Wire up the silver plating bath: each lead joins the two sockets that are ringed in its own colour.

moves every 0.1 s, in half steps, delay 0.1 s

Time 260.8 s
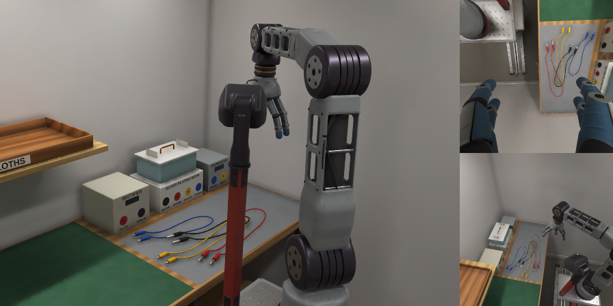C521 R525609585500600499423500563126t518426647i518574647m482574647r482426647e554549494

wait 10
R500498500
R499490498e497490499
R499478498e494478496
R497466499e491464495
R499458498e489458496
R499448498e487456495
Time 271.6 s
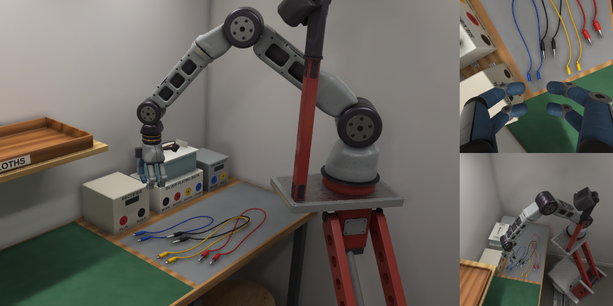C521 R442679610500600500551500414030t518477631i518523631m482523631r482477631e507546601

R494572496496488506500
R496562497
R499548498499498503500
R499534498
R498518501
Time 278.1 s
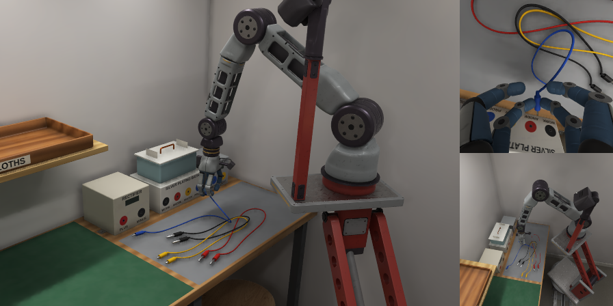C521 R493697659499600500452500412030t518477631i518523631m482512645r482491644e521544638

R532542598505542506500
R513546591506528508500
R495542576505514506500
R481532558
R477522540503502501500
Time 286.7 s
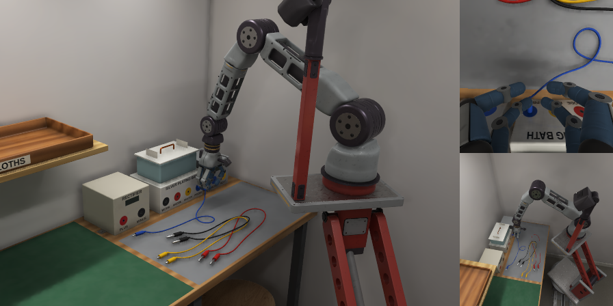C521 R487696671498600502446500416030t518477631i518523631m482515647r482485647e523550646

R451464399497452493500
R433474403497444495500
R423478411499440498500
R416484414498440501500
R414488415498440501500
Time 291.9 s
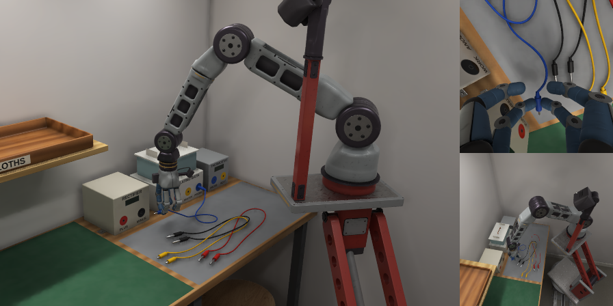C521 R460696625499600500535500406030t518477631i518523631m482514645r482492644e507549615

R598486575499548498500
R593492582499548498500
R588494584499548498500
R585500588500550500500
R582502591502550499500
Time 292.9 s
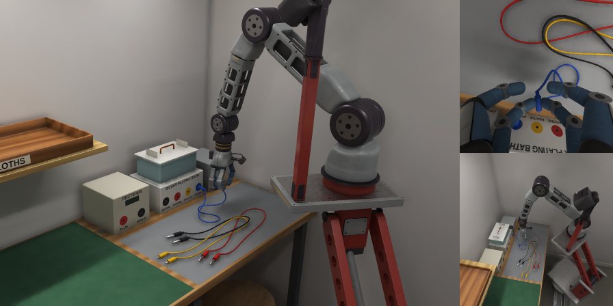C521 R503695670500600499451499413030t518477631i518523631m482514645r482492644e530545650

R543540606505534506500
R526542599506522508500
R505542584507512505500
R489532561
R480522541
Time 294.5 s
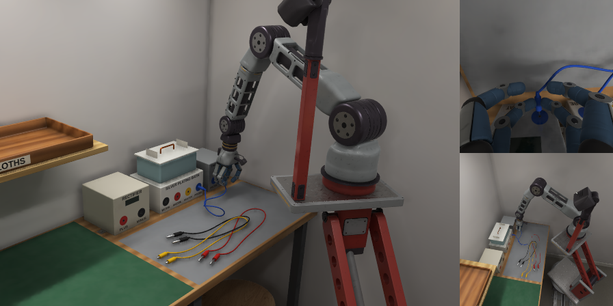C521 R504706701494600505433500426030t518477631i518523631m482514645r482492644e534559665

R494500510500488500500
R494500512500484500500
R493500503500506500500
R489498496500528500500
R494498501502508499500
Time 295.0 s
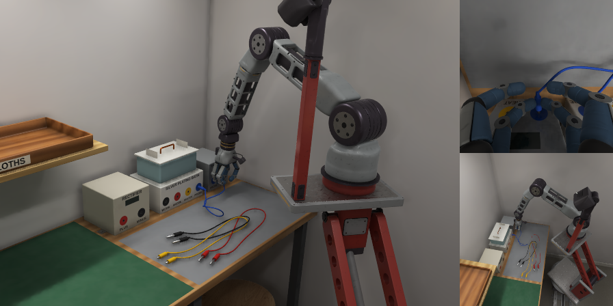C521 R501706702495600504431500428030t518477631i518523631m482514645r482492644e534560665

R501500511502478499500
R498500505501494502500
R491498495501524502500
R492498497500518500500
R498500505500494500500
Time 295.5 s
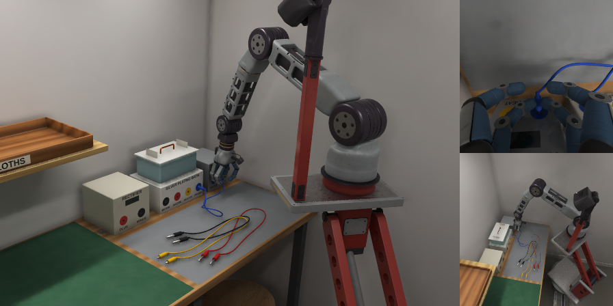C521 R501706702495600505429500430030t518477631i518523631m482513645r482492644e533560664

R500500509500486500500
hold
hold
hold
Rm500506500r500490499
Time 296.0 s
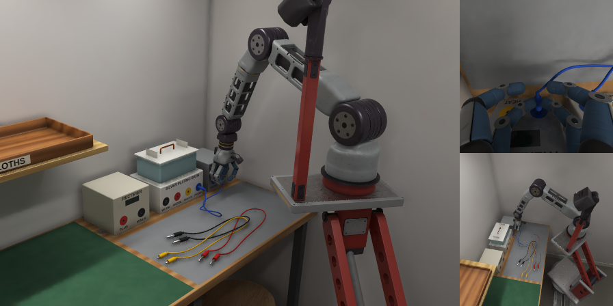C521 R501706703495600505433500426030t518477631i518523631m482513645r482492644e534560665

Rm500509499r500491498
Rm500511499r500491498
Rm500505501r500493501
Rm500498502r500498503
Rm500494502r500501503
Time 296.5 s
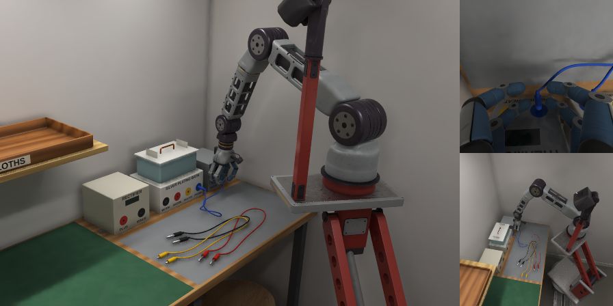C521 R501706703495600505433500425030t518477631i518523631m482522645r482481644e533560665

Rr500502502
hold
Rr500501501
hold
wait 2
R511502486
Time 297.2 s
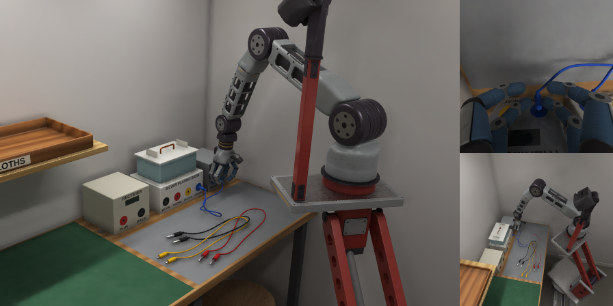C521 R501706703495600505433500425030t518477631i518523631m482517646r482484646e534560665

R522504476
R517504481
hold
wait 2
Rm500491501r500508500
Rm500482492r500519492
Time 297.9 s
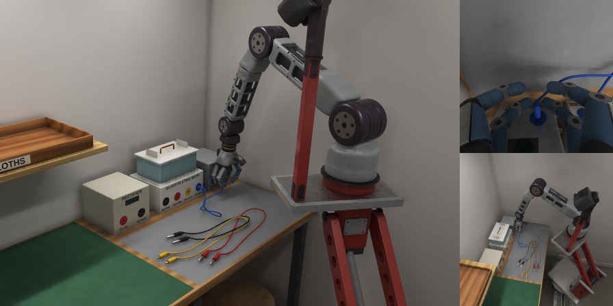C521 R504707700495600505433500425030t518477631i518523631m482517646r482484646e534559664

Rm500481492r500519492
Rm500482491r500518491
Rm500482491r500518491
hold
hold
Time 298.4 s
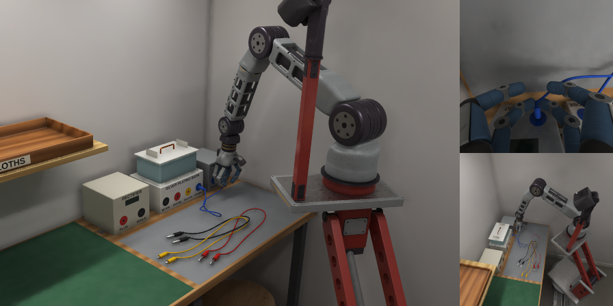C521 R504707700495600505433500425030t518477631i518523631m482509644r482491644e534559664

hold
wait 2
R502502499
R500506500
R496504502
R492500506
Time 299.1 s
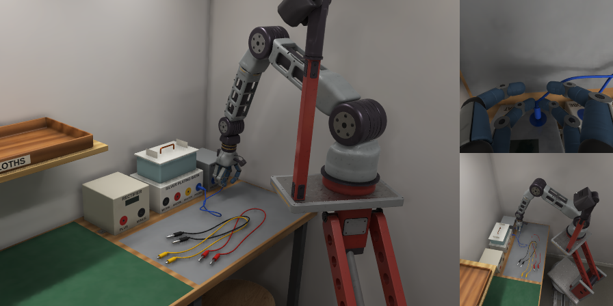C521 R504708700495600505433500425030t518477631i518523631m482509644r482492644e534560665

R489496510
R486496511
R484496512
R485496514
R486496513
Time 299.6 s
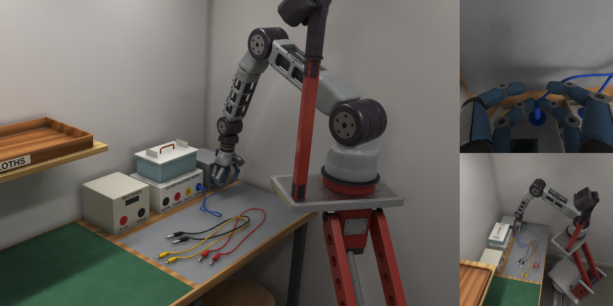C521 R502707701495600504433500425030t518477631i518523631m482509644r482491645e533561665

R489496510
R494498505
R499498503
R499498503
hold
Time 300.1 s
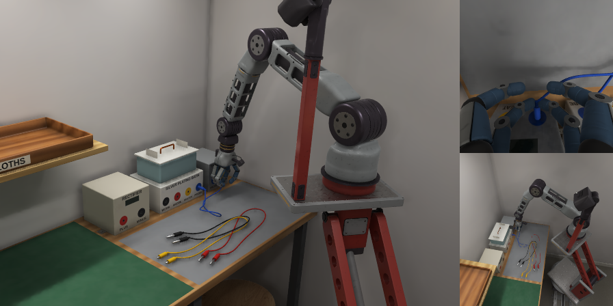C521 R502708701495600505433500425030t518477631i518523631m482509644r482491645e533560665

hold
Rm500510500r500490500
Rm500509498r500491498
hold
R500500500m500507500r500494500
Rm500501502r500499502
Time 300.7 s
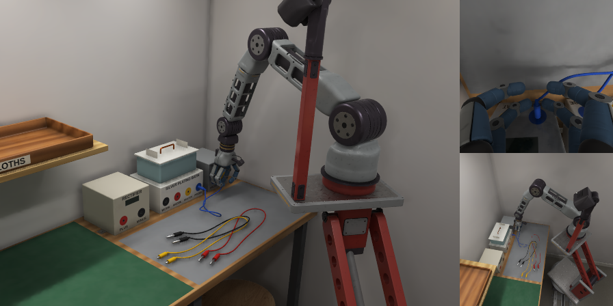C521 R502707701495600505433500425030t518477631i518523631m482518643r482483643e533560665

Rm500497503r500502503
hold
Rm500497502r500503502
hold
hold
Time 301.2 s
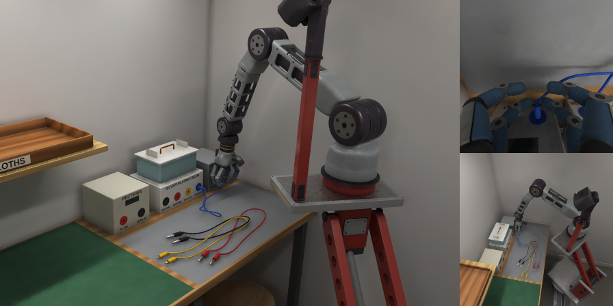C521 R502708701495600505433500425030t518477631i518523631m482515646r482485647e533560665

R505482491
R509462478
R511448450497494499500
R508450425496488495500
R498456403494472492500
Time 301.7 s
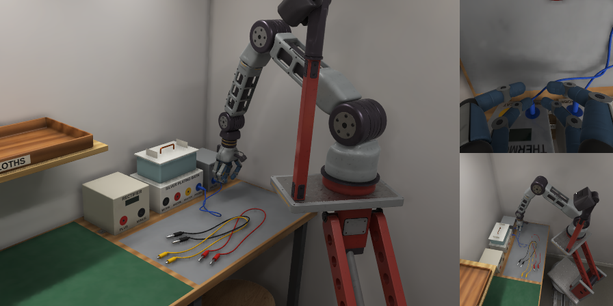C521 R504697690496600503438500422030t518477631i518523631m482515646r482485647e534550659

R484464394495458489500
R471474394497448493500
R459478398498444496500
R452484401497442499500
R447484404498442501500
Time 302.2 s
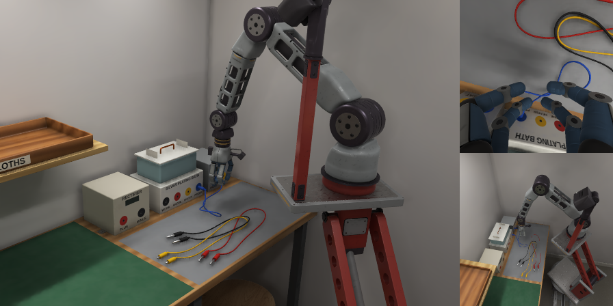C521 R496691666500600500476500403030t518477631i518523631m482515646r482485647e527541642

R445488405500442500500
R442492404500442500500
R440496404500442500500
R439500405500444500500
R441504406500446500500
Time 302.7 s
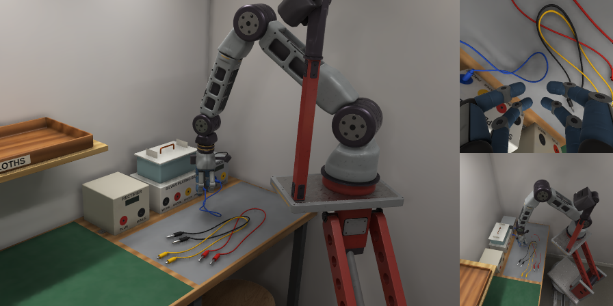C521 R482690641500600501527501404030t518477631i518523631m482515646r482485647e517540625

R446508406498450501500
R454510414498462501500
R461514423500476500500
R472512442500488500500
R482510458
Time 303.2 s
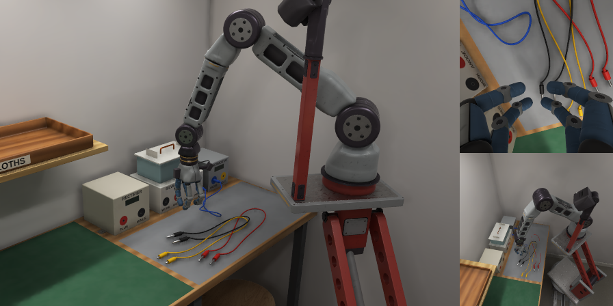C521 R470692620500600501554501416030t518477631i518523631m482515646r482485647e510543610

R491506478
hold
R500500500
hold
R500502500
R500520500500498500500
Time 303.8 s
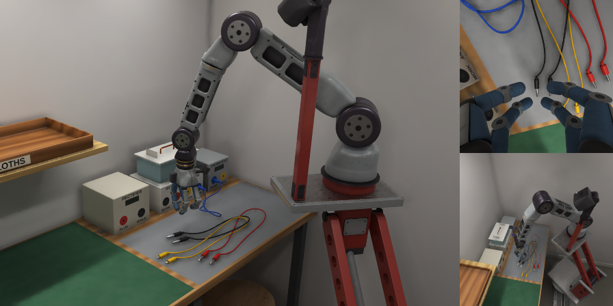C521 R469693617500600500554500416030t518477631i518523631m482515646r482485647e509544608

R500542500
R500566500498496501500
R500578500
R500576500500498500500
R500562500500498500500
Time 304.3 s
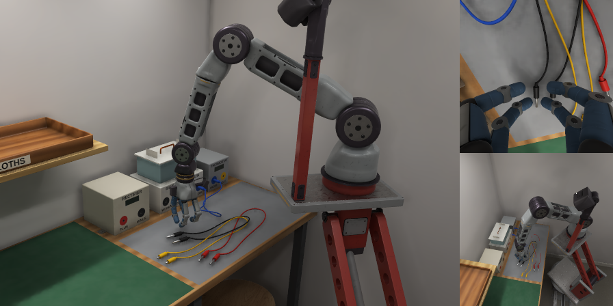C521 R469710617500600500556500417030t518477631i518523631m482515646r482485647e502557610

R500544500
R500532500
R499524498
R502522499
R502520499m500499501
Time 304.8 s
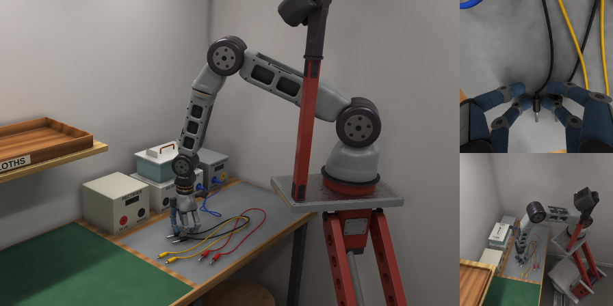C521 R469716617499600499557500418030t518477631i518523631m482516646r482486646e499563611

Rm500498502r500500502
Rm500496502r500499503
Rm500494502r500500503
Rm500491501r500510500
Rm500482492r500518492
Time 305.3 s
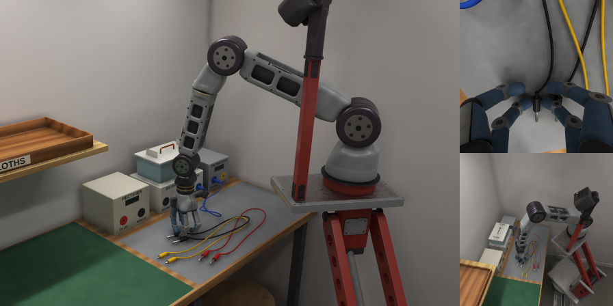C521 R469715617499600499557500418030t518477631i518523631m482515647r482486647e500563611

hold
R500522500r500516492
hold
hold
hold
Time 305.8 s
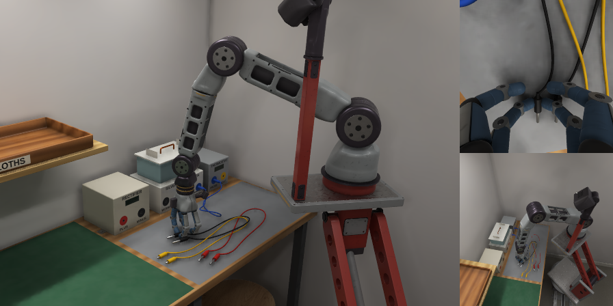C521 R469716617499600499557500418030t518477631i518523631m482515644r482490644e499563611

hold
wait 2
R500508500
R500498500
R500484500r500515494
R500468500502502499500r500516493
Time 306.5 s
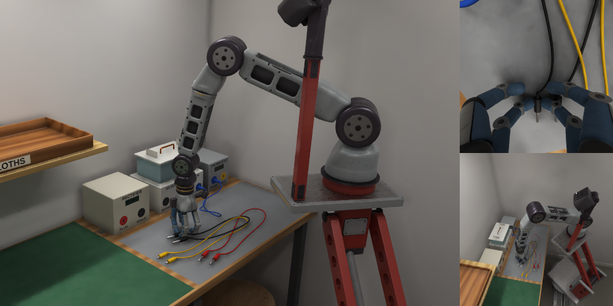C521 R469714617500600499557500418030t518477631i518523631m482513645r482489645e500562611

R499448498500512500500r500517492
R497434499500524500500
R498434496500540500500
R497444493498552501500r500518492
R493452490498560501500
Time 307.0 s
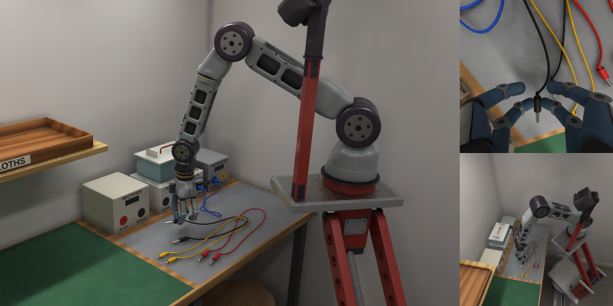C521 R469700616499600499534500406030t518477631i518523631m482514645r482490645e505550609

R489456487499560503500
R481472483499560503500
R471494481499560503500
R465516488500560500500
R465528497501560502500
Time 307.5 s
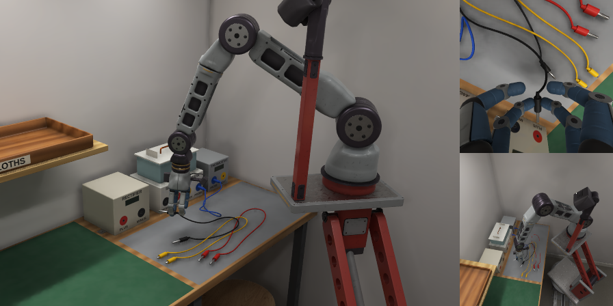C521 R463696612497600500481500402030t518477631i518523631m482514646r482490645e506547605

R464534509499560503500
R463532511499556503500
R460532519501546502500
R458532523501532502500
R459528526501516502500
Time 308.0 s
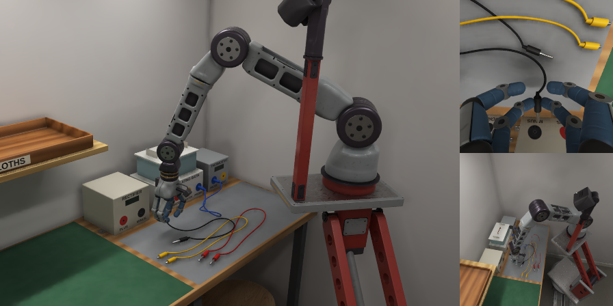C521 R453704616496600502441500419030t518477631i518523631m482514646r482490645e501558606

R469520524
R483508515
R494502505
hold
hold
R489502505500504500500
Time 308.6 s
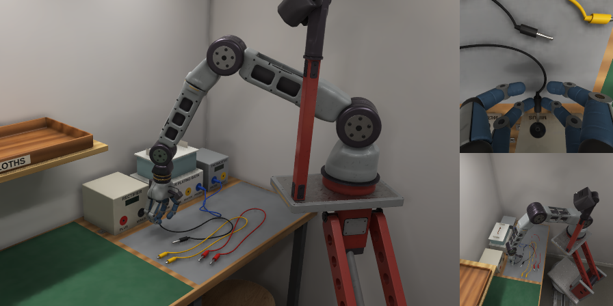C521 R449707619496600503439500420030t518477631i518523631m482514646r482490645e499562608

R477502513500506500500
R477502516
R484500512
R489500510
R491500509
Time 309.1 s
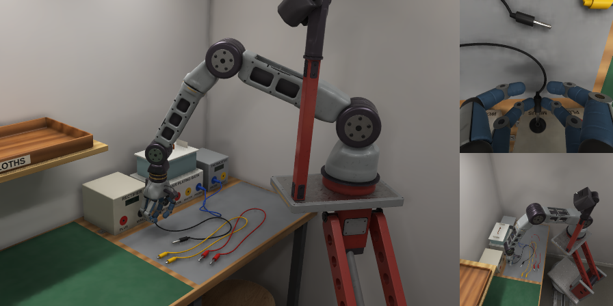C521 R445707622496600503437500422030t518477631i518523631m482514646r482490645e498565610

R494500505
R494500505
R492498506
R489496510
R487498511
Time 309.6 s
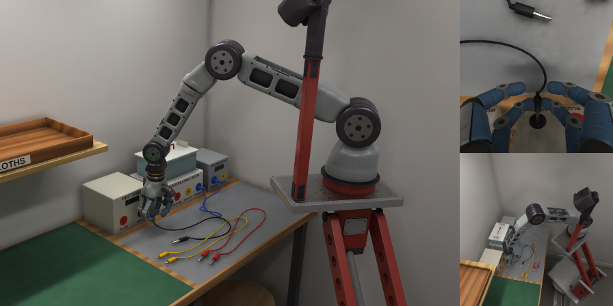C521 R443707624496600503437500422030t518477631i518523631m482514646r482490645e498566611

R487500511
R487498511
R486496511501502502500
R490498507
hold
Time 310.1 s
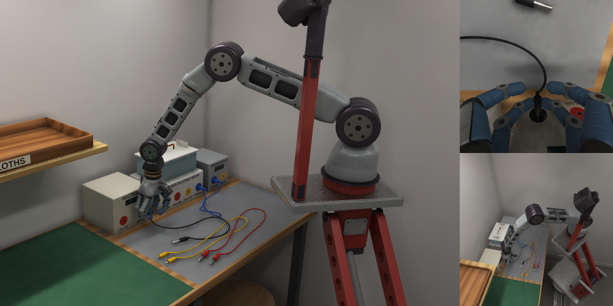C521 R440707626496600503437500422030t518477631i518523631m482514646r482490645e498568612

hold
Rm500503500r500490500
Rm500504500r500491498
Rm500505500r500491498
Rr500494500
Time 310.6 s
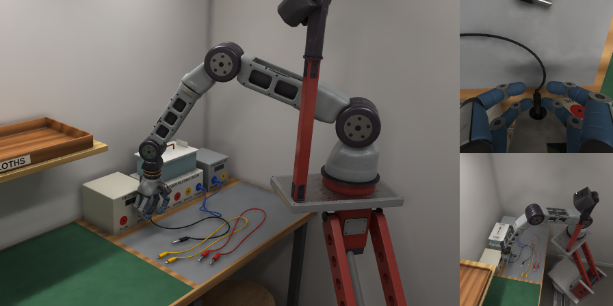C521 R440706626496600503437500423030t518477631i518523631m482517646r482483644e498568612

Rm500500501r500500502
R500500500m500498501r500502503
Rr500503502
hold
Rr500502500
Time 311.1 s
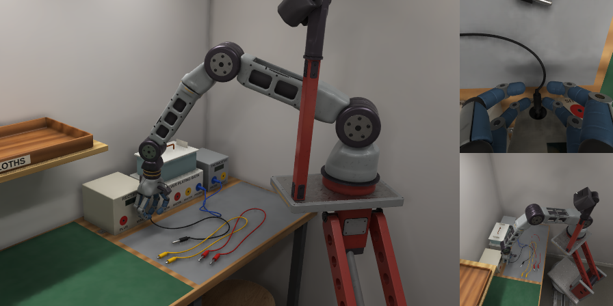C521 R440706626496600503437500423030t518477631i518523631m482517647r482483646e498568612

hold
hold
hold
R514504487
R524506477502500499500
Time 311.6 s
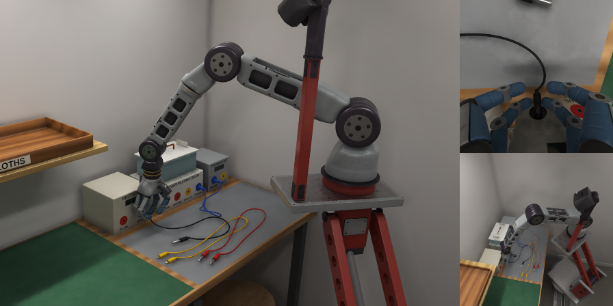C521 R440707626496600503437500423030t518477631i518523631m482517647r482484646e498567611

R519504480
hold
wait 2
Rm500492500r500510499
Rm500481492r500518492
Rm500481492r500518492
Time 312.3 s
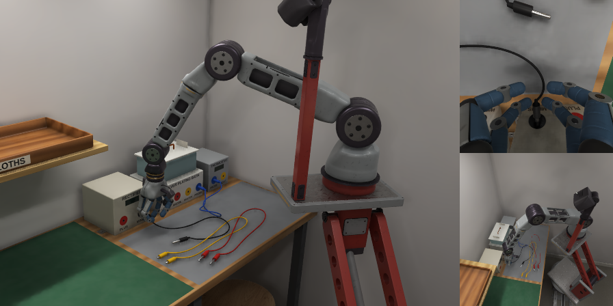C521 R443707623496600504437500423030t518477631i518523631m482513647r482488646e498566610

R500500500m500482491r500518491
Rm500482491r500518491
hold
hold
hold
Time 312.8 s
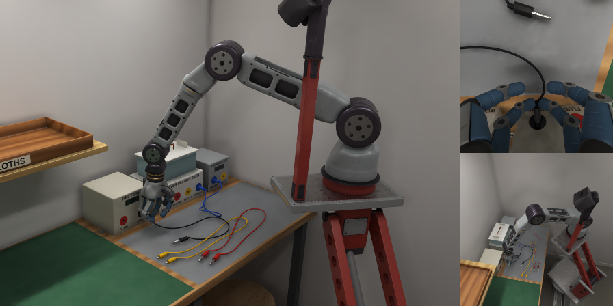C521 R443707623496600504437501423030t518477631i518523631m482509645r482491644e498566610

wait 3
R498500501
hold
R493498503
R486496509
R482496513
R479494517
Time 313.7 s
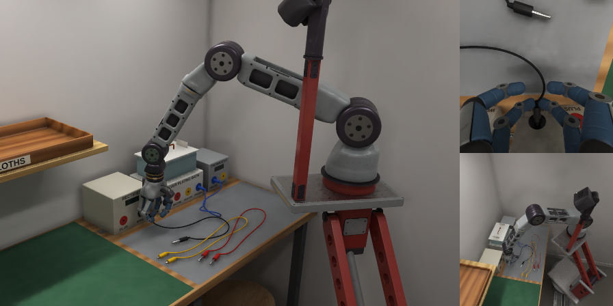C521 R442707624497600504437501422030t518477631i518523631m482509645r482491644e498567610

R477494518
R478494515
R482496513
R485496510
R489496505
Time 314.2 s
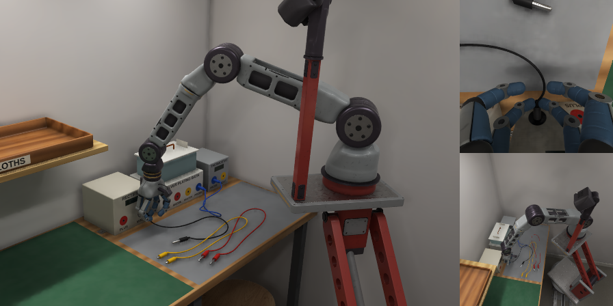C521 R441708625497600503437501422030t518477631i518523631m482509645r482491644e497568611

R494498501
R496498502
hold
hold
Rm500503499r500497499
Rm500510500r500491499
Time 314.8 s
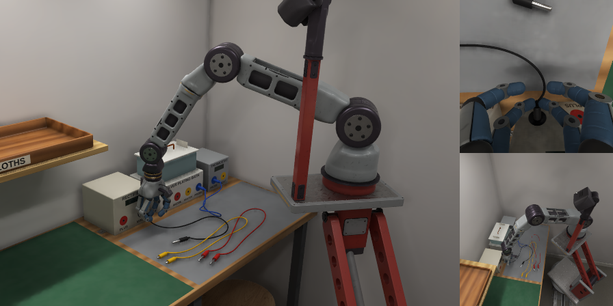C521 R441708625497600504437501422030t518477631i518523631m482511645r482490644e498568611

Rm500509499r500491498
Rm500510499r500491498
Rm500502500r500496501
Rm500497502r500501503
Rr500505502
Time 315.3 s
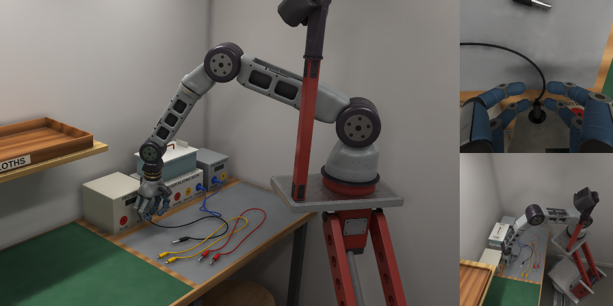C521 R440707625496600504437500423030t518477631i518523631m482519645r482481644e498568611

Rm500496502r500504503
hold
hold
R508482494m500499500
R518462487500496500500
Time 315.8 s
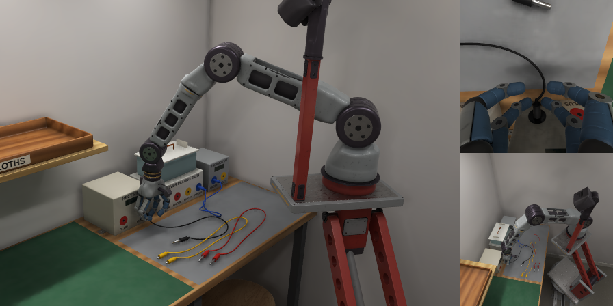C521 R441706625496600504437501423029t518478631i518523631m482515647r482485647e498567611

R533450477499480498500
R548454475499462498500
R553462476499446498500
R549470481499434498500
R546476484498428496500
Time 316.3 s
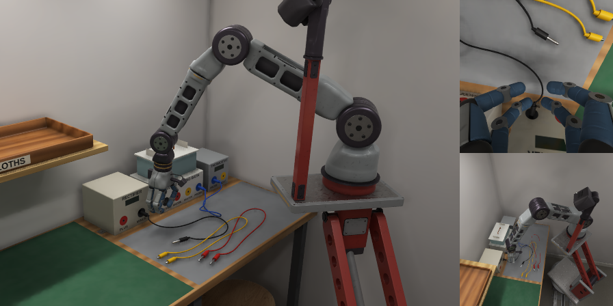C521 R452696619496600502468500405030t518477631i518523631m482515647r482485647e504552608

R544476485498428496500
R545476487500428496500
R544478490500426496500
R544486490501428497500
R541494489501432497500
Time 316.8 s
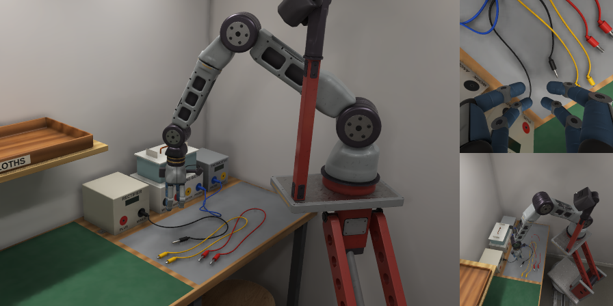C521 R463690616498600499532500405030t518477631i518523631m482515647r482485647e509544607

R540502485501440497500
R535510485501450497500
R531516487501464497500
R527518487502478499500
R516512492
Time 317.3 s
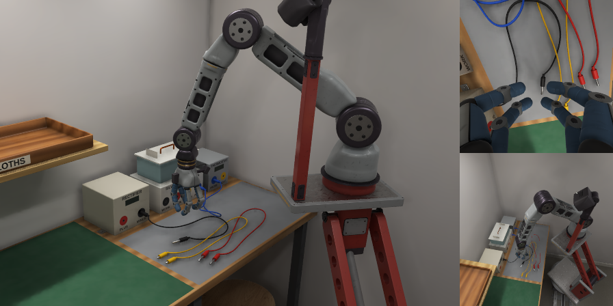C521 R472692613500600500566500425030t518477631i518523631m482515647r482485647e510542606

hold
R500500500
hold
R499502498
R504518494499504498500
R508540489499508498500
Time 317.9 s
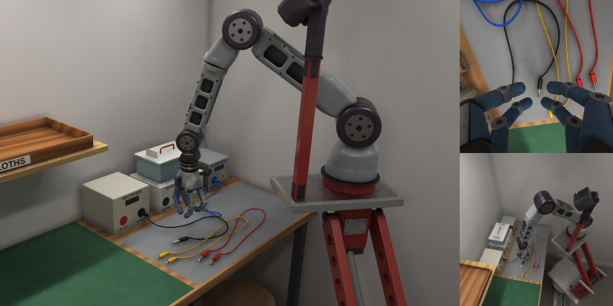C521 R473695611501600500565500424030t518477631i518523631m482515647r482485647e509543605

R509564487500514500500
R507580488500518500500
R505578491498514501500
R503564496498508501500
R500544500
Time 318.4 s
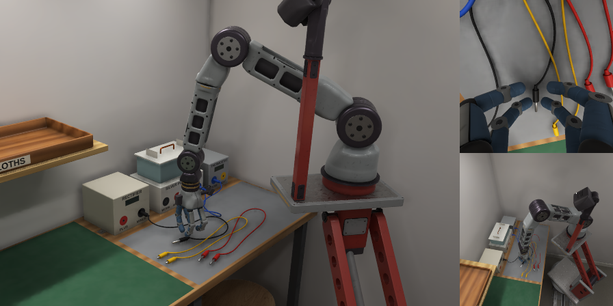C521 R475712609500600499557499418030t518477631i518523631m482515647r482485647e501558605

R500534500
R502526499
R502520499
R502520499m500499501
Rm500499502r500501502
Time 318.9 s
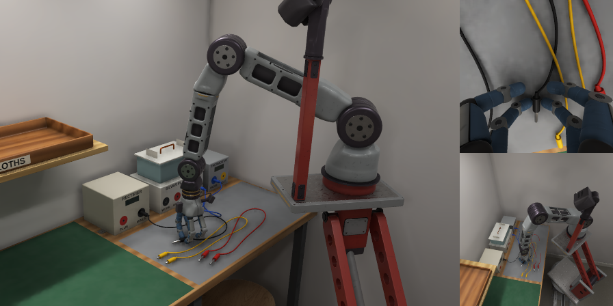C521 R475716609499600499557499418030t518477631i518523631m482515645r482485645e499561606

Rm500497503r500502503
Rm500495502r500504502
Rm500489500r500511500
Rm500481492r500519492
hold
